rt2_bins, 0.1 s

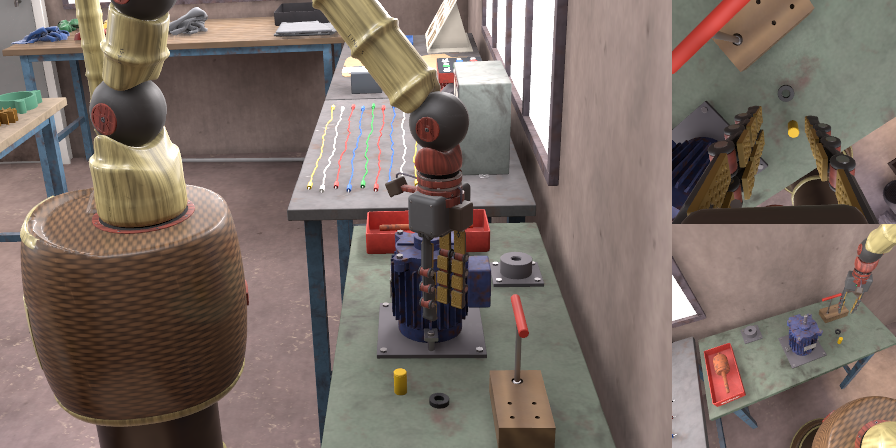R 477 -366 186, 0 0 -100, -77 -63 -1, 43. Base. Camera 153 -1464 796, 14 91 -39, 98 -18 -5

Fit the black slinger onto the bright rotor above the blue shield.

0 128 128 117 128 128 142 171 128 128 128
